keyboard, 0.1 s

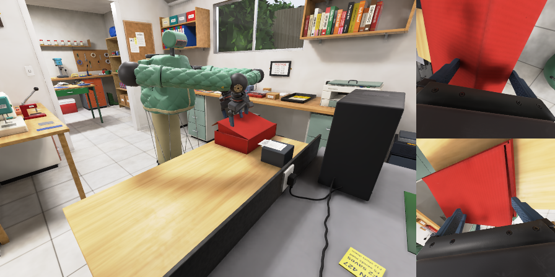R 159 297 968, 13 91 40, -70 37 -61, 110. L 154 354 1159, 28 92 -26, -68 38 63, 110. Base. Camera 468, -1 39 92, 100 2 0

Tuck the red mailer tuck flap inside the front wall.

R> d15 f2 s1 k1 q1 j1
